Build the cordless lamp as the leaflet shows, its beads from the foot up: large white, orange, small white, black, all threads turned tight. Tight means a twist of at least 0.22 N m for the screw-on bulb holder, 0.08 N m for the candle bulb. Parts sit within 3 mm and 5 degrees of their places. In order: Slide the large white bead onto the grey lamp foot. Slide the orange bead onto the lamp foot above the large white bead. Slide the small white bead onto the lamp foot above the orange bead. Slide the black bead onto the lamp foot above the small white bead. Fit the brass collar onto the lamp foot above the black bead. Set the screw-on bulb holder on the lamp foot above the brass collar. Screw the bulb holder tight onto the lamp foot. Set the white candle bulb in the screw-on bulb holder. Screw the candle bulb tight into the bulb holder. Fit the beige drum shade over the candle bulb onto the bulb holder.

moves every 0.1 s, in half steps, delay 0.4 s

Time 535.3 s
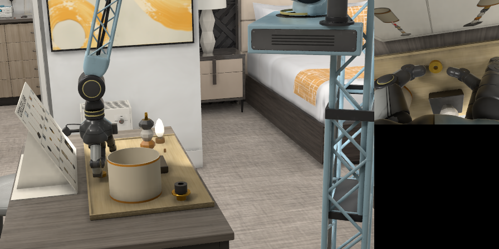C516 R426660690500600505500495600045t500464658i530622659m500533660r470625657e467483686

hold
hold
Rt500505500i500502498m500496500
Rt500507500m500495500
Rm500495500
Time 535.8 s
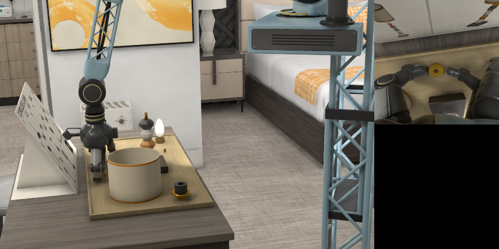C516 R425662690500600505500495600044t500465658i530623659m500533660r470625657e467485686

Rm500495500
Rm500495500
Rt500503500m500495500
Rm500495500
Rt500503501m500501500
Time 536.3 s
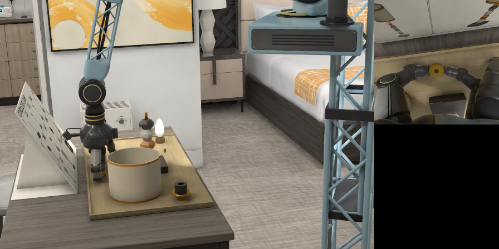C516 R425662690500600505500495600035t500470657i530622660m500528660r470625657e467485686

Rt500499500m500499499
Rt500501499i500502499m500495498r500498501
Rt500504498i500498502m500490496r500494505
Rt500506498i500493506m500489496r500493506
R501500501m500491496r500492506
R501496501t500507498i500492506m500490496r500492506
R501486501500498500500i500492505r500492506
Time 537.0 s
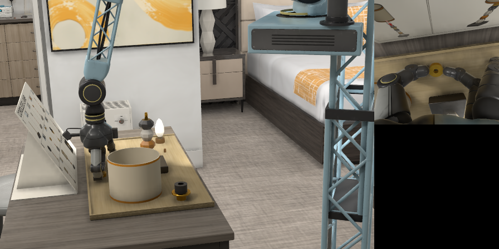C516 R425662690500600505500495600029t500472657i530622660m500523660r470624658e467485686

R503474500t500507497i500494504r500492505
R506458500500492500500t500508497i500492505r500492505
R513444499500482500500i500492505m500490496r500492505
R520432500500472500500i500493504r500492505
R523424500500466500500i500495503m500489495r500492504
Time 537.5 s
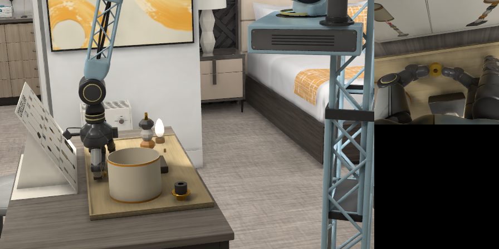C516 R426661690500600505500495600024t500473658i530612667m500520659r470613666e467484686

R525422503500464500500
R531424508500464500500t500506497i500497501r500496502
R538426515500462497500r500496502
R544424521500462497500
R551420528499462499500i500496501e547420546
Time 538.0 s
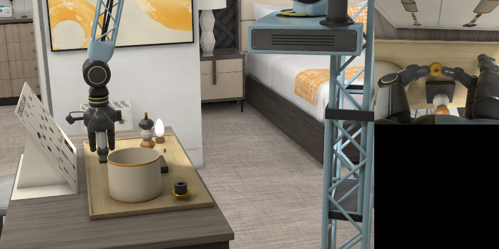C516 R429647690498600505482495598024t500474658i530602673m500521660r470601674e472470688

R558418532499464499500e554418554
R564420538500466497500e557420553
R567422541501468499500e561422552
R564430541499468499500e561430552
R558440538499466499500e557442551
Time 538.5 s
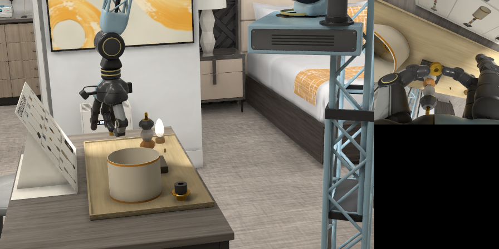C516 R440627694497600505450494587024t500474658i530598675m500521660r470595676e482449695

R544458530500466497500e543460545
R528480520500468497500
R514504508500474497500
R506522503499480499500
R501526501500488500500
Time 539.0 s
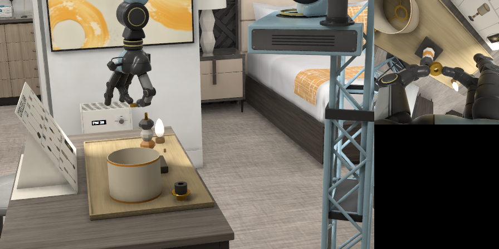C516 R456608704495600503427494568024t500474658i530595676m500521660r470595677e498430707

R500518500
R500508500
R500502500
hold
hold
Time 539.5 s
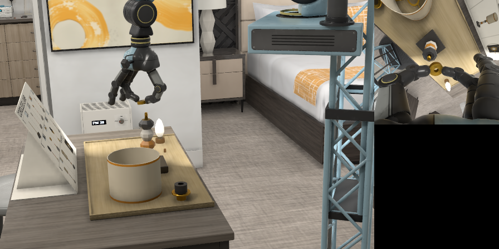C516 R460609706496600502414495550024t500474658i530595676m500521660r470595677e499430712

hold
R501500499
R504500496503500503500
R507500490506500506500
R510500482507500510500
R510500482509500511500
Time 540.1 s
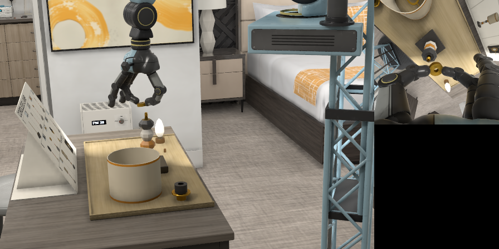C516 R460610706495600503414495550024t500474658i530595676m500521660r470595677e498431711

R510500484510500510500
R506500486509500508500
R506506489507500507500
R503514494
R503518497
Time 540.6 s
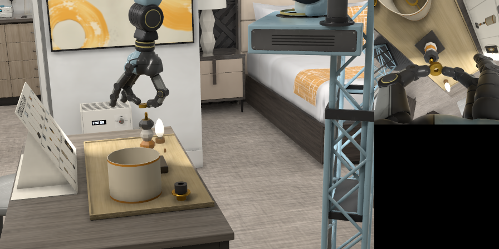C516 R462610703490599507414488550024t500474658i530595676m500521660r470595677e498430696

R501518501501500501500
R500516500
R501518499
R500518500
R499518501
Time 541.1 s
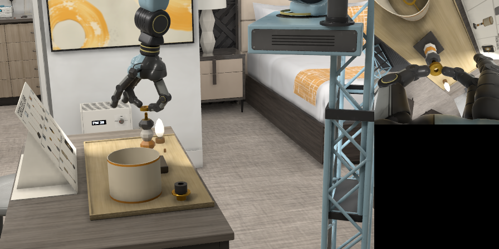C516 R462613701485598511415481549024t500474658i530595676m500521660r470595677e499433680

R500514500
R500514500
R500510500
hold
hold
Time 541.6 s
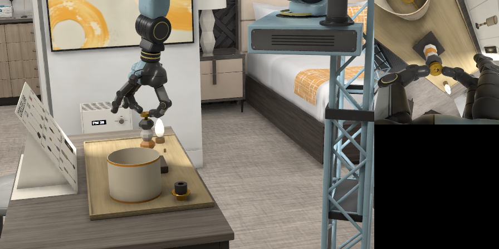C516 R462617701484598512415481549024t500474658i530595676m500521660r470595677e495437676

R500500500i500500501
Rt500502503i500502499m500493500r500503498
Rt500485516i500511495m500513514r500512494
Rt500459522i500519489m500544521r500519489
Rt500442515i500519488m500566516r500521487
Rt500449505i500516489m500551505r500516489
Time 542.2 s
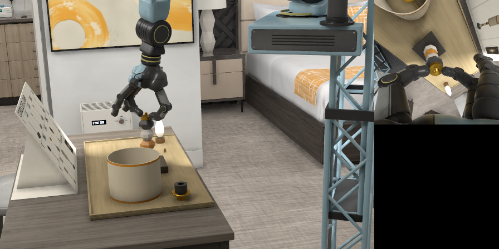C516 R462619701484598512415481549024t500474658i530595676m500521660r470595677e494439675

Rt500471498i500513490r500513490
Rt500488497i500509493m500512497
Rt500494498
Rt500496498m500503498
R501500501499498499500t500501498m500497499
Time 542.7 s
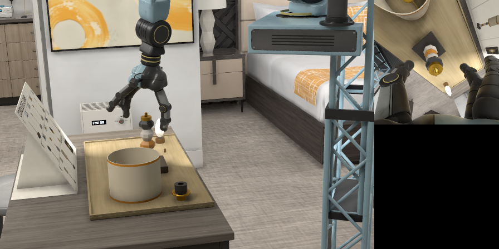C516 R462619701484598512415481549132t500422680i530616664m500578681r470617663e494439675

R500500500497492497500t500506499m500492500
R501500499497480494500t500509499m500490500
R503500494496466490500t500510500m500490500
R507500484493454487500t500510500m500490500
R510500476493450487500t500508500m500490500
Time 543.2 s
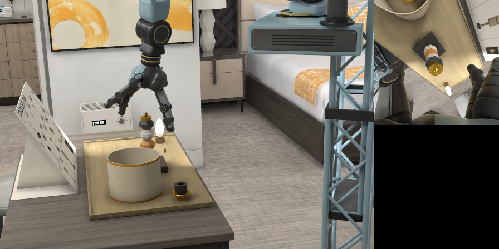C516 R462619701484598512415481549152t500409677i530625657m500589678r470624657e494439675

R513500467494448486500t500507500m500489500e491498600
R522502443497438486500t500506500m500489500e489504585
R531504421497426486500t500507500m500489500e488510555
R541506402497424489500t500507500m500489500e490512501
R546506394499432493500t500508500m500489500e494510460
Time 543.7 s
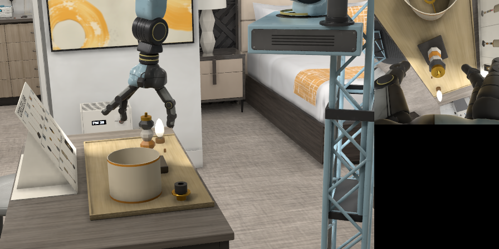C516 R464620698490599504403490520125t500423676i530625657m500572678r470624657e492437691

R548506392500438497500t500508500m500489500e501508434
R548506395499440499500t500509500m500488500
R546508397499434499500t500509500m500488500
R546512397499426499500t500509500m500488500
R543516402499418501500t500509500m500495500
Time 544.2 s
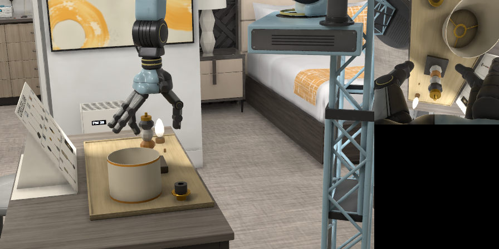C516 R472621677500600500408500461099t500433676i530625657m500555678r470624657e490439696

R539518412497414500500t500509500m500495500e498522439
R532520431497412500500t500509499m500496499e487526468
R521524453497412500500t500510499e482530485
R513532473497416500500t500511500m500498500e480534486
R507538484500424500500t500501500m500498500e477540483
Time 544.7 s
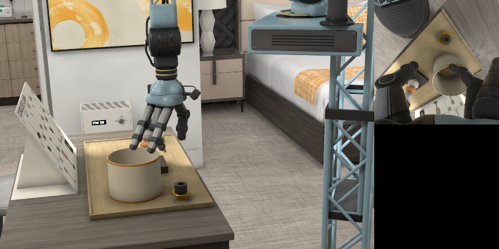C516 R484624651500600500449500414071t500444677i530625657m500539678r470624657e491442676

R503542494500444500500t500503499i500498502m500493499r500499501
R499542499500464500500t500502500i500499500m500500501r500500499
R499532501500482500500t500505500m500502500
R499518501t500505500i500501499
Rt500501500i500503497m500499500r500503497
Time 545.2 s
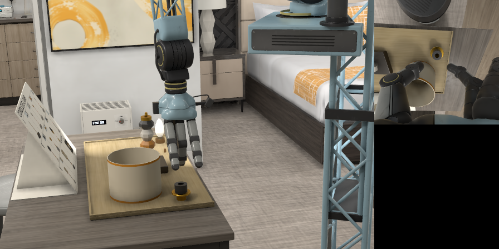C516 R489630639500600499517499401056t500457676i530625657m500536678r470624657e487450670

R500502500t500503499i500502498m500492498r500502498
Rt500502500i500504497m500501500r500505495
Ri500503497m500502500r500503497
Ri500505496r500506495
R500500500
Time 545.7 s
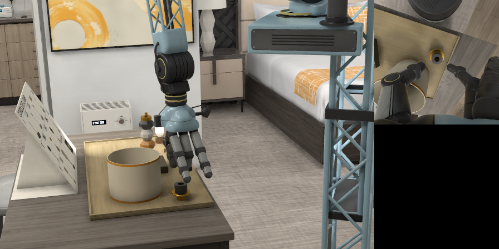C516 R489638639501600500540500408051t500460676i530621660m500535678r470620661e484457666

R500506500r500504497
R503516500500498500500r500503497
R503528500
R503536500
R501542499
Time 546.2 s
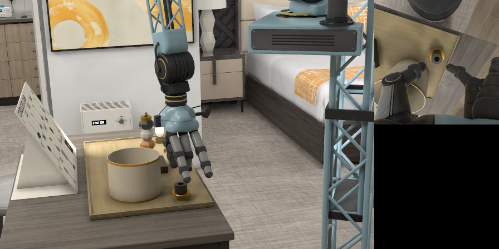C516 R489638638500600500539500408049t500462676i530624658m500534678r470620661e484457666

R501538499
R500532500
R501522501
R499512501
R500504500
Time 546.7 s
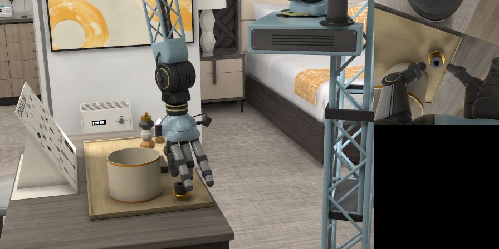C516 R489646638501600500540500408049t500462676i530625657m500535678r470625657e480465666

hold
hold
hold
Rt500504500m500497500
Rt500505500m500496500
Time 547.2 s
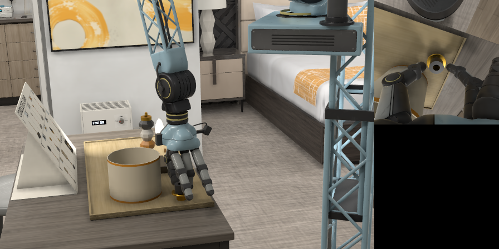C516 R489651638500600500540500408049t500462676i530625657m500535678r470625657e476471667

hold
Rt500505500m500496500
Rt500504500m500496500
Rt500504500
Rt500504500m500496500
Rt500504500m500496500
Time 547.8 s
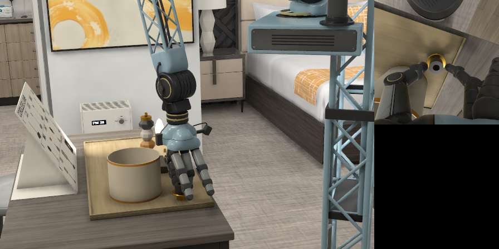C516 R489651638500600500540500408041t500467676i530625657m500531678r470625657e476471667

Rt500499500
Rt500504499i500499501m500494499r500499501
Rt500512496i500494505m500483494r500493506
Rt500519493i500493506m500474489
R500496500t500519493i500493506m500474489r500492506
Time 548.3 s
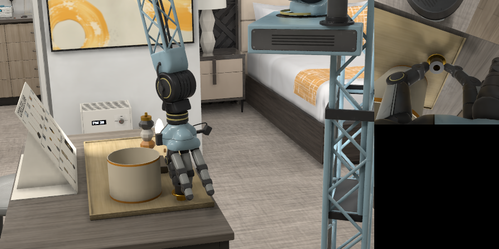C516 R489651638500600500540500408033t500471676i530625657m500527678r470625657e476471667

R501492501t500519494i500492506m500473490r500492506
R504482501500496500500i500492506r500492506
R507468504500490500500i500492506r500492505
R514452508500476500500i500492505m500472489r500492505
R520440511500462500500i500492505r500492505e547430476
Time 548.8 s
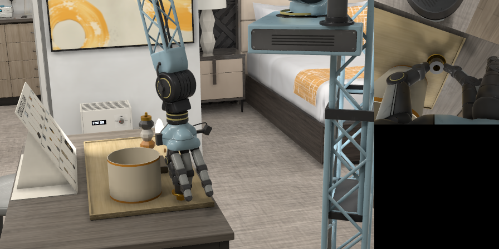C516 R489650638500600500540500408029t500473675i530618663m500525677r470617663e476470667

R518438518500452500500i500495503r500492505e556426469
R509444525500446500500i500495503r500492505e562430463
R496446541500442500500e566432459
R485442555500442500500e576430452
R473438567503444500500e578434456
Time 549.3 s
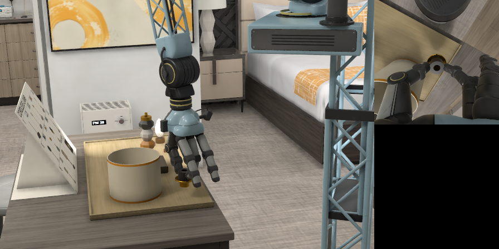C516 R493640640500600500558500419028t500473675i530605671m500525677r470605671e482460665

R466438577503446500500e569444470
R458438585503448500500e555450490
R451436592500450500500e545450508
R449438591500456500500e533458521
R452448585503464500500
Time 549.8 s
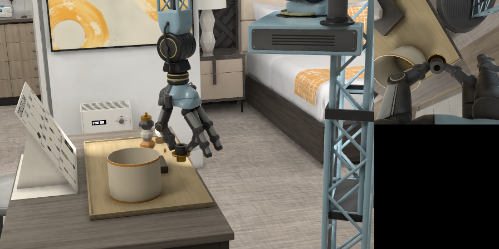C516 R490625652500600499590500456028t500473675i530602674m500525677r470598675e498442658

R448448584503464500500
R451448584501462501500
R454450584500458500500
R457454581500452500500
R462462564500450500500
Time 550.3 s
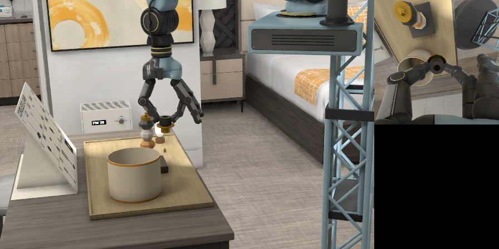C516 R478610674500600500600500494028t500473675i530601674m500525677r470598675e508430662

R472474545501452501500e506488525
R486488526501460501500e501498507
R494502509501470501500e496502504
R497508500500484500500e492504506
R499508501e492506503
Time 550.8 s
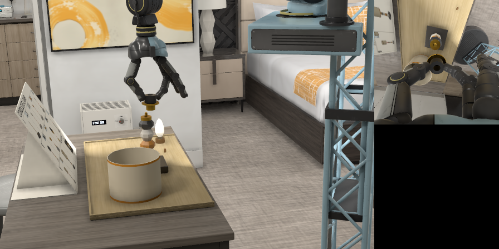C516 R468599692500600499595500531028t500473675i530601674m500525677r470598675e510423675

R500504500e496504501
Re499502501
R500500500
hold
hold
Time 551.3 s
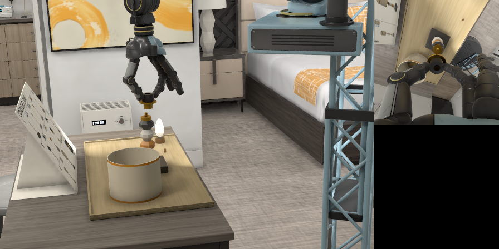C516 R466599695500600500586500552028t500473675i530601674m500525677r470598675e509424677

hold
R500500503
R497500508501500499500
R493500516
R490500521504500499500
R490504524e491512483
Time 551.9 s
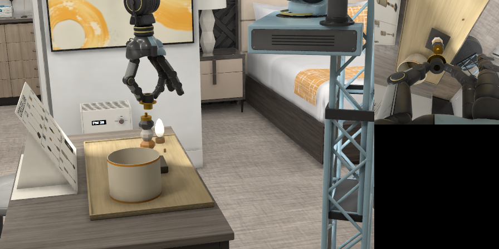C516 R466599695500600500586500551028t500473675i530601674m500525677r470598675e509424677

R490508521503500500500e487516482
R493514513e486516492
R497518506e486514500
R501518501e484512504
R503518500e484510507
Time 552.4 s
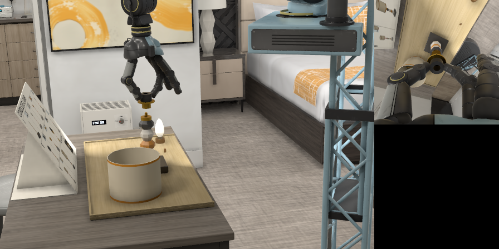C516 R464599700501600502586498551028t500473675i530601674m500525677r470598675e508425676

R500514500e487506516
R500508500496500501500e492502523
R500502500e496498521
R501502501e497498517
R500502500499500501500e499500510
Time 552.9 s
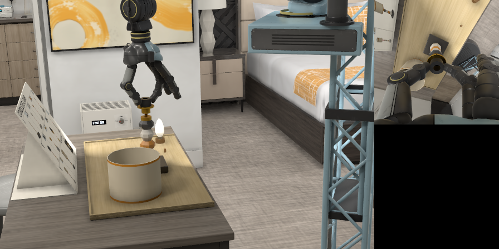C516 R463604701501600502586498551028t500473675i530601674m500525677r470598675e504429675

Re500500506
hold
hold
R500500500500522500500
R500500500500548500500
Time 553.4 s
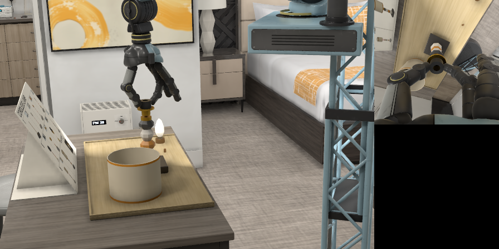C516 R463605701500600500586500551028t500473675i530601674m500525677r470598675e502429679

R499500501500576500500
R499500501500598500500
R499500501501608501500
R499500501501608501500
R499500501501604501500e504522445
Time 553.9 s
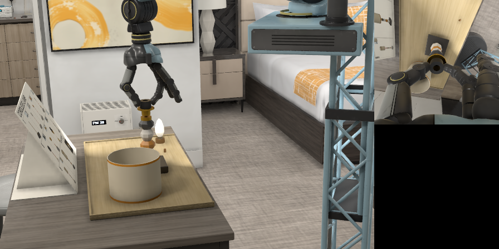C516 R463605701500600500595500531028t500473675i530601674m500525677r470598675e502430677

R499500501503602500500
R499500501503600500500
R499500501501598501500e503524455
R497500503501596501500
R497500503500594500500
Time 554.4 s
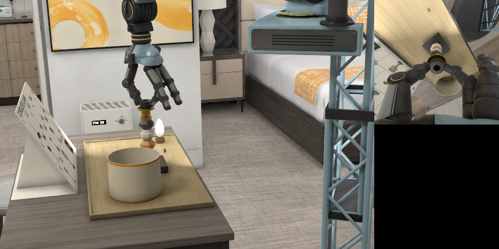C516 R463605701500600500581500441028t500473675i530601674m500525677r470598675e503434663

R497500503501592501500
R497500503501592501500
R499500504503592500500
R499500504501592499500
R499500504501590501500
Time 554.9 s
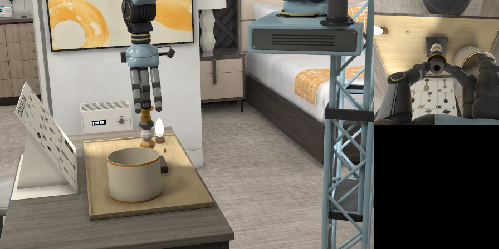C516 R463605701500600499507499400028t500474675i530601674m500525677r470598675e504441650

R499500504501588501500
R500500503503588500500
R500500503501588499500
R500500506500588500500
R500500506500590500500
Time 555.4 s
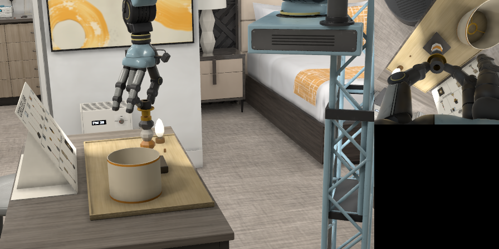C516 R463605701500600500432499427027t500474675i530601674m500525677r470598675e505447640

R500500506503590500500
R500502503503588500500
R500500503503588500500
R501500504500588500500
R501502504500588500500
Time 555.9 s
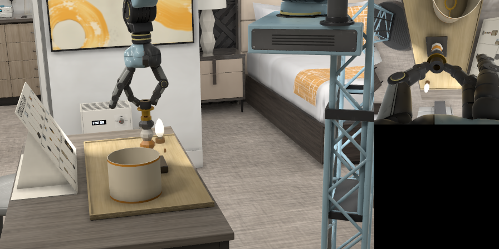C516 R463605701500600499401500490027t500473676i530601674m500524677r470598675e506453633

R501500504500582500500
R501500504500558500500
R501502504500532500500
R501502504501518499500e503526477
R500500506501514499500e505548460
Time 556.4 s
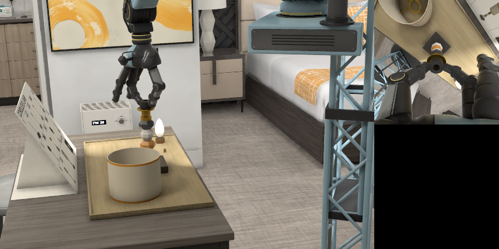C516 R463605701500600500423500564027t500473676i530601674m500523677r470598675e507458628

R501502504501512499500e510572445
R503502506500508500500e512596433
R500500506501504501500e515602436
Re510566462
R500500506500500500500
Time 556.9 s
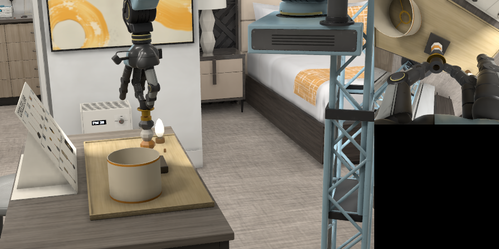C516 R463605701500600500449500586027t500472676i530601674m500523677r470598675e508464622

R500500506
hold
hold
hold
hold
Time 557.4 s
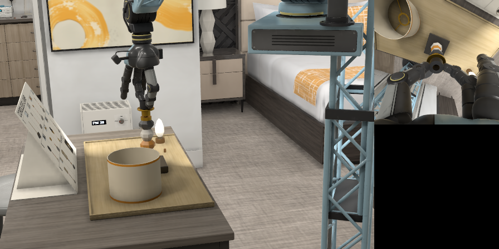C516 R463605701500600500452500588027t500472676i530601674m500523677r470598675e511481611

hold
Rt500511497i500499500m500486495e501510493
R500498506t500501500i500499500m500498500
Rt500499500i500501500m500501500e501512493
R501498504i500501500
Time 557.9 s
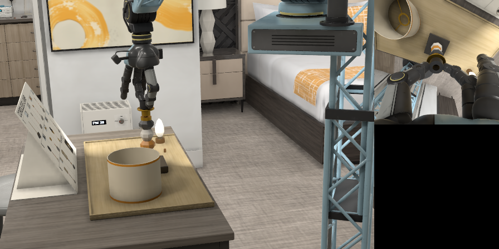C516 R463605701500600500452500588027t500472676i530601674m500523677r470598675e511481611

Rt500500499m500501499e501510496
R501498501501496499500m500502500
R501500501501478499500t500497499m500505500e500506500
R501500501500454500500t500495500i500511493m500508501r500513492
R503500503499434499500t500495500i500517489r500519488e497498503
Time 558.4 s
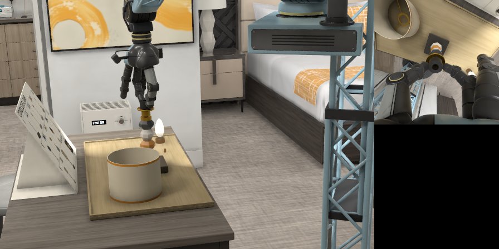C516 R463605701499600500452500588032t500469676i530602674m500524677r470598675e511483610

R501500501499422499500t500497500i500516488r500520487
R501500501499416499500t500499500i500513490m500502500r500514490e497498503
R500500500500416500500t500501500i500509493r500509493
R500500503500416500500i500506495m500501500r500505495e500498500
R501500501499416499500r500503497
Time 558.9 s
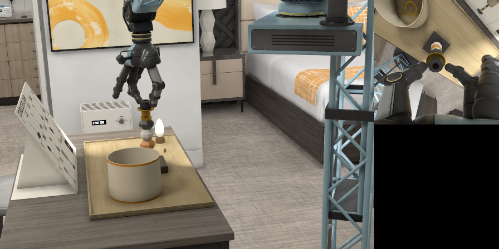C516 R463605702500600500425500566044t500464676i530613667m500531678r470612667e511483609

R500500503499416499500i500502498r500504496e497494503
R499500501499416499500r500505496
R500500500500416500500i500503497e500496503
R500498500499416501500
R501500501500416500500r500501499e500496503
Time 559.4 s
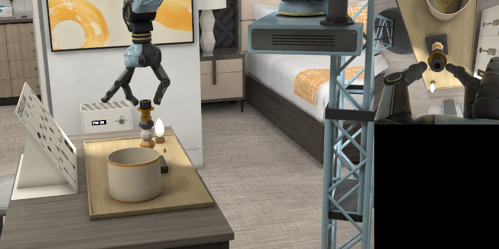C516 R463605702500600500400500496045t500465676i530622659m500533678r470620661e511482610

R500500503499416499500
R499500501499416499500i500504496e497496503
R499498501499416499500
R500500500500416500500e500496503
R500500500500416500500
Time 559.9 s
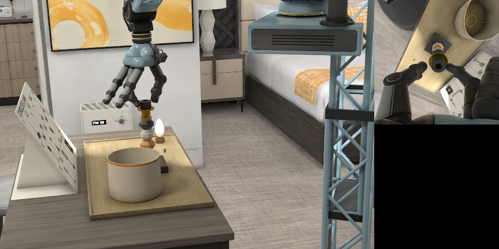C516 R463605702500600500431500428045t500465676i530622659m500533678r470625657e510480611

R500500500500416500500e501496501
R499500501500418500500
R499500501500418500500
R500498500499416499500e497488508
R500498500499416499500
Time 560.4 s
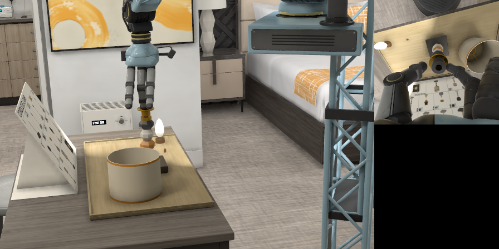C516 R463605702500600500500500400045t500465676i530622659m500533678r470625657e510478613

R500500500500416500500e500496503
R500500500499416501500
R501500499500416500500
R500500500499416499500e500490503
R499500499499416499500
